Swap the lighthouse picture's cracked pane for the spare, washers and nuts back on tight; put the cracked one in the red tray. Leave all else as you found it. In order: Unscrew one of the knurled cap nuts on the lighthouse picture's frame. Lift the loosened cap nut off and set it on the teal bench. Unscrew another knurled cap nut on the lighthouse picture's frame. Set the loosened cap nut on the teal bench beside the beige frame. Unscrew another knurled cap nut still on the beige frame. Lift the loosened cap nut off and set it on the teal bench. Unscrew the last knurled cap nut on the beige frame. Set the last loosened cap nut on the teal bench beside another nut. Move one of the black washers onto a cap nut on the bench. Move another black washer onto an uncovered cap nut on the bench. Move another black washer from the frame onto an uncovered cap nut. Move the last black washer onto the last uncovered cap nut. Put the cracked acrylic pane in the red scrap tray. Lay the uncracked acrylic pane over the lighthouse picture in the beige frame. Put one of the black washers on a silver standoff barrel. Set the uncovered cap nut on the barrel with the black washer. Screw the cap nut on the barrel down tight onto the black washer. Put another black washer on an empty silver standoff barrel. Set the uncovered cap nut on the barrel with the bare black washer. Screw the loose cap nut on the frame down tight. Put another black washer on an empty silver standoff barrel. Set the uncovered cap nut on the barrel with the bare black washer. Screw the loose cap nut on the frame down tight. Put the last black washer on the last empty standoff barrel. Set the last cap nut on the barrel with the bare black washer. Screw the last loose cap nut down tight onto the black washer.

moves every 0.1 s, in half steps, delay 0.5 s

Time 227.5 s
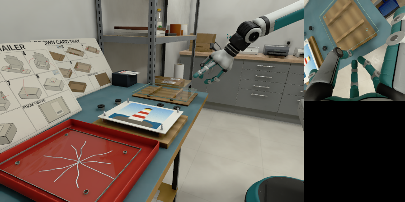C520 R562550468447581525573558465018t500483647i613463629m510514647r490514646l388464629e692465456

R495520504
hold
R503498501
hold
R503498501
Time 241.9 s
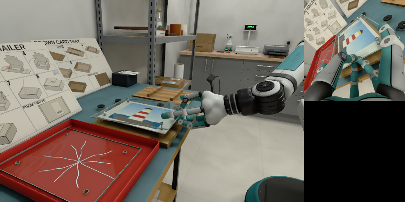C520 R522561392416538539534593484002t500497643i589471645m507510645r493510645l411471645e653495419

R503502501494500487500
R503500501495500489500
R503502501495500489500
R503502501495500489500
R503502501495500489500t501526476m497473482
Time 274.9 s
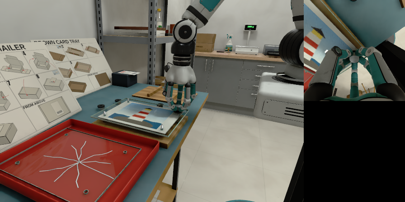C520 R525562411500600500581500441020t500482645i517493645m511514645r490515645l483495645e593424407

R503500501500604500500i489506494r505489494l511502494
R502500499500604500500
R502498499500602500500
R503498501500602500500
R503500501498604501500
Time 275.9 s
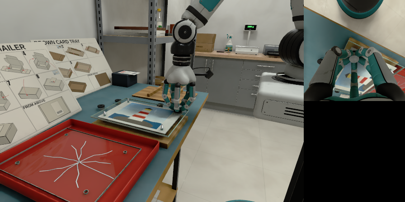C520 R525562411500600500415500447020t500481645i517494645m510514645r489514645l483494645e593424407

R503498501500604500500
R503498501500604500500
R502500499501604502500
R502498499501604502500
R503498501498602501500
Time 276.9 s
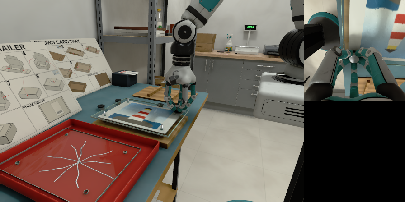C520 R525562411500600500485500599020t500482645i516495645m510514645r489515645l483494645e593424407

R502498499500604500500
R502498499500584500500t500505498i494502497m496495497r504494497l506502497
R501498502500542500500t500501500i499501500m499500500r500499500l501500500
Rt500499500i500501500m500501500r499500500l499500500
R503500501501498502500i501500500r499500500l499499500
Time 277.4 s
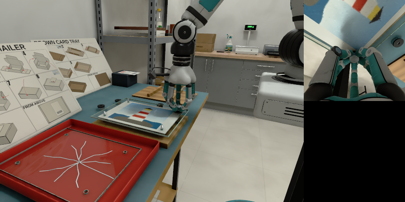C520 R525562411500600500574500568020t500482645i517494645m510514645r489515645l483494645e593424407

R502500499501476502500t500499499m500500499r499500499
R502498499500438500500t500499499i501500499m500501499r499501499l499499499
R502498499500408500500t500497500i502499500m501502500r498502500l498499500
R500498500500398500500t500498500i502499499m502501500r499502500
R503498501500396500500
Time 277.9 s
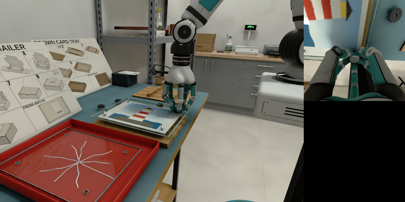C520 R525562411500600500597500526023t500480646i518494646m511516646r489516646l481495646e593424407

R503498501500396500500t500499500i502499500m502501500r499501500l498499500
R503498501500398500500t500498501i502499501m501502501r499502501l497499501
R503498501500398500500i502499501m501502501
R503498501499396498500t500498501i502500501m501502501r499502501
R503498501499396498500i502500501l498500501
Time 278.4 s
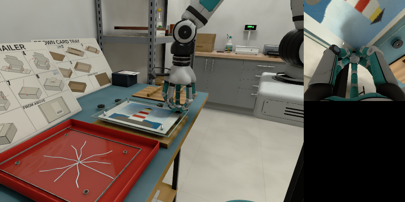C520 R525562411500600500557500582028t500478645i520493645m512518646r487518645l480493645e593424407

R503500501498398501500t500499501
R503500501498398501500l499500500
R503498501500396500500
R503498501500396500500
R503498501500396500500
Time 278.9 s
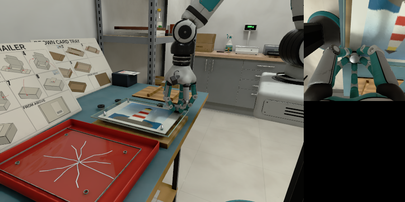C520 R525562411501600500463500593033t500476646i523492646m514520646r486520646l477492646e593424407

R501498502500398500500
R501498502500398500500
R503498501500396500500
R503498501500396500500
R503498501500398500500
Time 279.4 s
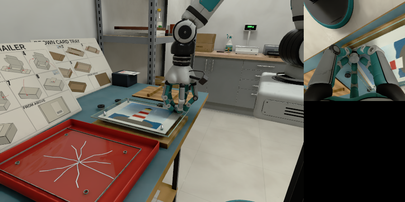C520 R525562411500600500402500521034t500475647i524492646m514520647r485520646l476492646e593424407

R501500502500398500500
R501500502500396500500
R503498501498396501500
R503498501498398501500
R503498501501398502500
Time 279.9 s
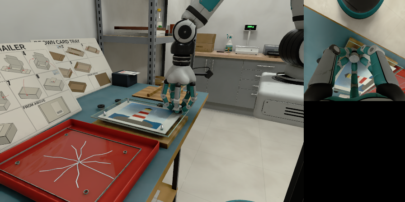C520 R525562411500600500428500430034t500475647i524492646m514520647r485520646l476492646e593424407

R503498501501396502500
R502498499500396500500
R503498501500398500500
R503498501500400500500t500501500i499500500m500499500l501500500
R503498501500432500500t500505500i496501500m498496500r502497500l504501500
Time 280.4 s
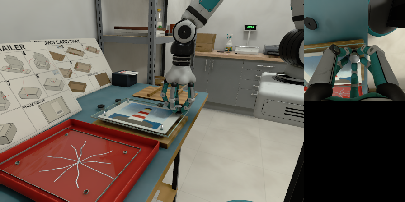C520 R525562411500600500517500401034t500475647i524492646m514520647r485520646l476492646e593424407

Rt500505500m497496500
Rt500505500i496502500m497496500r503496500l505501500
Rt500503500i496501500m497497500r503496500l504501500
Rt500503498i496501498m497496498r502497498l504501498
Rt500507497i492503496m494492495r505493496l508503496
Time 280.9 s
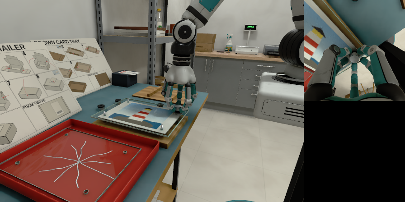C520 R525562411500600500590500456034t500475647i523492646m514520647r485520646l476492646e593424407

R503498501500502500500t500510494i488504493m492489492r507491493l511504493
R501498502500536500500t500509495i489504494
R502498499500578500500t500507496i493503496m495492495r504494496l507502496
R503496501501598502500t500506497
R503496501501602502500t500507496i492503495m494491494r504492496l508502496
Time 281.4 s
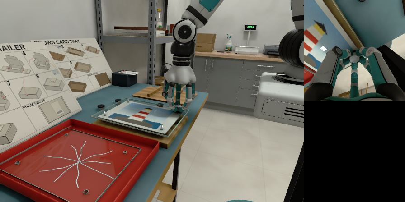C520 R525562411500600500592500460023t500481647i518494646m511516647r489516646l482494646e593424407

R503496501500604500500t500509496i489504494m492489493r505490495l510503495
R503496501500604500500t500510495r506489494l511503494
R503496501500604500500i489505494r506490494
R502496499498604501500
R502496499500604500500
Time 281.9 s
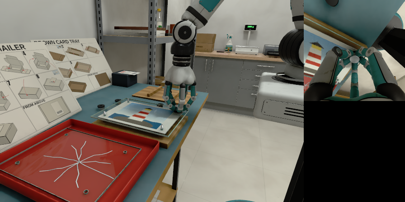C520 R525562411500600500555500417021t500482646i517494645m511515646r490516645l483495645e593424407

R503496501500604500500
R503496501500602500500
R503496501500604500500
R502496499500604500500
R502496499501604502500
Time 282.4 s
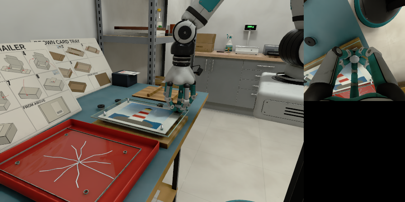C520 R525562411500600500461500408021t500482646i517494645m511515646r490515645l483494645e593424407

R502496499501604502500
R502496499500604500500
R503496501500602500500
R503496501500602500500
R502496499498604501500
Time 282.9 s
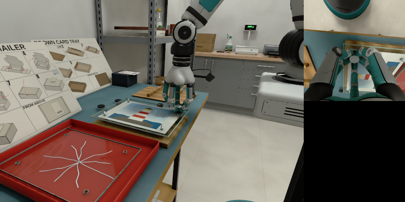C520 R525563411500600500402500481021t500482646i517494645m510515646r490515645l483494645e593424407

R503496501498604501500m493488493r505490494
R503496501501604502500
R500496500502604499500
R500496500500604500500
R501496502500604500500
